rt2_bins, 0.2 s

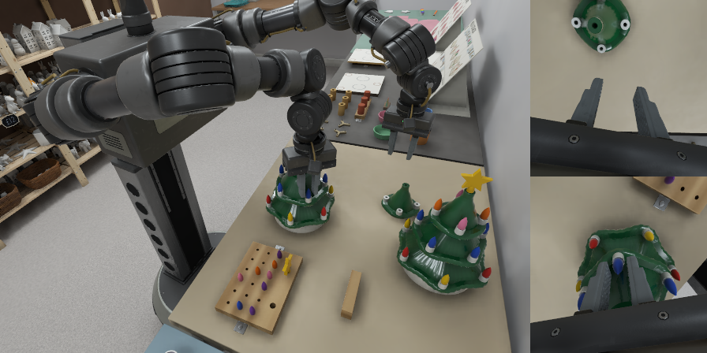R 501 -14 966, 0 -1 -100, -71 -70 0, 21. L 658 243 960, 0 1 -100, -100 9 0, 38. Base. Camera 723 -514 1460, -44 64 -63, 86 51 -8

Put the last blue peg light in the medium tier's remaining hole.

0 126 115 152 128 128 130 206 128 128 128 128 128 128 167 128 128 128
